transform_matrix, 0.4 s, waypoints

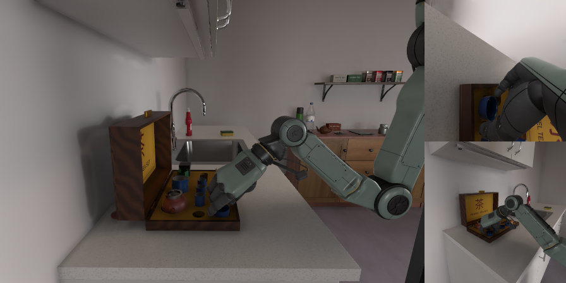R 617 46 48, 38 -40 -83, 71 71 -2, 37, tips 19 17 149, 19 95 150, 8 53 89, -13 48 79. Base. Camera 628 582 354, 3 -97 -23, -100 -3 0
matrix: -0.596 0.707 0.380 0.617 0.582 0.707 -0.402 0.046 -0.553 -0.018 -0.833 0.048; gripper: 0.037; thumb: 0.019 0.017 0.149; index: 0.019 0.095 0.150; middle: 0.008 0.053 0.089; ring: -0.013 0.048 0.079
base: 0.000 0.000 0.000

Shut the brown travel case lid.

matrix: -0.596 0.689 0.413 0.624 0.561 0.725 -0.400 0.040 -0.575 -0.007 -0.818 0.091; gripper: 0.043; thumb: 0.019 0.012 0.149; index: 0.019 0.100 0.150
